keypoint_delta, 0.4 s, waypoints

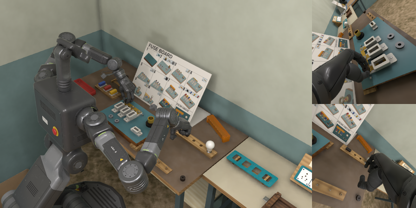R 116 1100 1157, 0 100 0, 74 0 67, 15, tips 18 25 107, 17 68 108, 6 43 74, -10 40 66, -21 39 60. L -160 1197 1563, 0 100 0, -73 0 68, 17, tips 17 -30 124, 24 -62 126, 6 -63 125, -10 -43 56, -22 -42 51. Base. Camera 1272, 1 62 79, 100 -1 0

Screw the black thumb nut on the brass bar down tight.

R500500500497500496504500502t500501500i500500500m500500500r500501498l500500500 L501500500528501497472500504t498487496i499507498m500506498r501501500l500500500 B500500500
